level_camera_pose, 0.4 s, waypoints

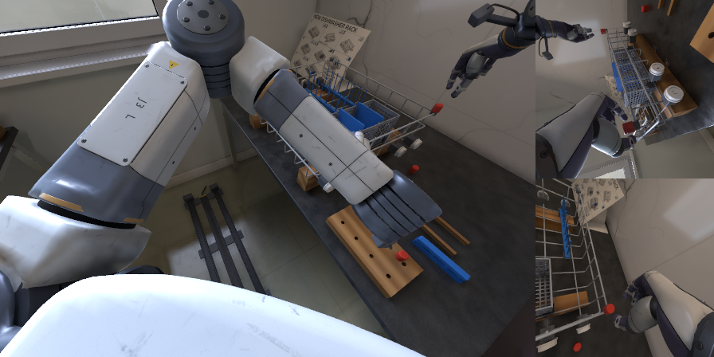R 530 255 528, 3 100 -4, 29 3 96, 20, tips 15 23 125, 15 71 126, 6 43 74, -10 40 66, -21 39 60. L 135 312 309, -54 51 67, -75 6 -65, 18, tips 16 -24 124, 16 -70 125, 6 -44 67, -10 -42 59, -22 -40 54. Base. Camera 512, 0 79 62, 100 0 0
R632564382503600496529503596020t500500500i500500500m500500500r500500500l500500500 L534578327446551567425506435018t500500500i500500500m500500500r500500500l500500500 B500500500

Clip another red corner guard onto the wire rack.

R632564382504600497528502596020t500499500 L534575327446551567424506435020t500501500i500499500m500500506r500502505l501501505
